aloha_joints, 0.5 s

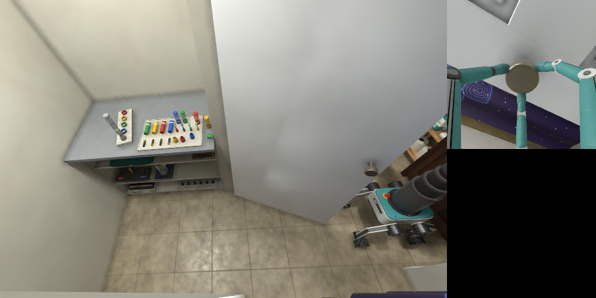R joints -9 62 -16 123 -27 32 -106, 451 -88 121, 38 93 0, -1 1 -100, 44, tips 0 -27 198, 26 14 199, -24 14 199. Torso joints 278. Base. Camera 1123 484 998, 6 -59 -81, -100 2 -9
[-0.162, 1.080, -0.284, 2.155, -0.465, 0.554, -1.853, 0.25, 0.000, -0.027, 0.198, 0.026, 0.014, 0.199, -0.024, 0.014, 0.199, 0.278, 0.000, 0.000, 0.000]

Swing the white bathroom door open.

[-0.417, 1.221, 0.056, 1.849, -0.285, 1.147, -1.952, 0.17, 0.001, 0.000, 0.191, -0.013, -0.010, 0.181, 0.014, -0.001, 0.184, 0.278, 0.000, 0.000, 0.000]
